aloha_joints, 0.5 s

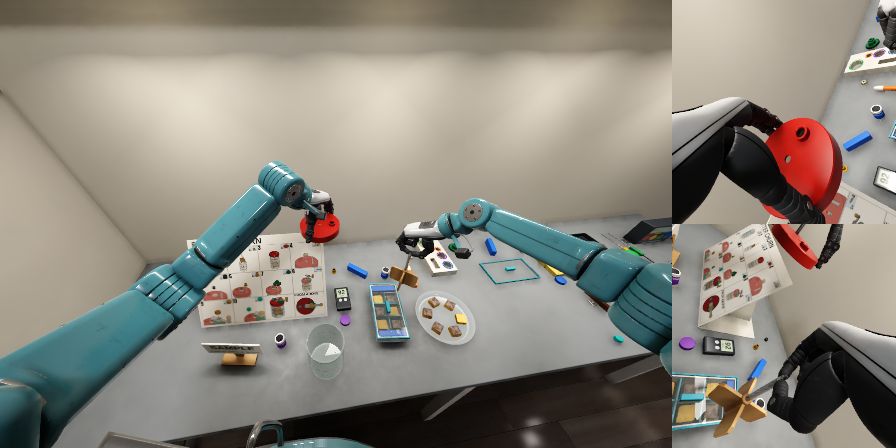R joints 72 32 -84 63 106 -46 -45, 569 -142 258, 3 6 -100, 45 89 7, 0, tips 17 35 106, 19 52 108, 6 45 65. L joints 50 19 -38 91 29 -82 21, 571 120 343, 7 0 -100, -95 30 -6, 96, tips 15 17 121, 21 -106 124, 4 -104 126. Torso joints 565. Base. Head 8 40. Camera 99 11 751, 76 10 -65, 13 -99 0
[0.876, 0.324, -0.662, 1.585, 0.510, -1.423, 0.371, 1.00, 0.015, 0.017, 0.121, 0.021, -0.106, 0.124, 0.004, -0.104, 0.126, 1.261, 0.550, -1.472, 1.098, 1.849, -0.809, -0.787, 0.00, 0.017, 0.035, 0.106, 0.019, 0.052, 0.108, 0.006, 0.045, 0.065, 0.565, 0.000, 0.000, 0.000, 0.133, 0.703]

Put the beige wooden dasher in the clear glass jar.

[0.877, 0.324, -0.662, 1.587, 0.510, -1.425, 0.372, 0.96, 0.014, 0.004, 0.125, 0.021, -0.096, 0.127, 0.004, -0.098, 0.126, 1.339, 0.749, -1.584, 1.661, 1.677, -0.743, -0.459, 0.00, 0.018, 0.038, 0.105, 0.019, 0.050, 0.106, 0.006, 0.045, 0.065, 0.564, 0.000, 0.000, 0.000, 0.133, 0.703]
